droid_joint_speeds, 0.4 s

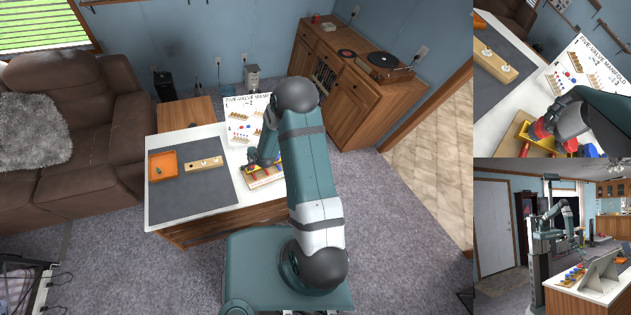R joints -10 51 122 -32 0, 534 97 920, 2 0 -100, 99 17 2, 0, tips 16 44 121, 23 55 123, 6 54 122. Torso joints 801. Base. Head 0 56. Camera 7 172 1745, 56 0 -83, 0 -100 0

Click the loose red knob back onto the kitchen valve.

[-0.01, -0.15, 0.09, 0.06, 0.00, 0.93, 0.000, -0.001, -0.001, 0.001, 0.002, -0.001, 0.000, 0.003, -0.001, 0.000, 0.000, 0.000, 0.000, 0.00, 0.00]
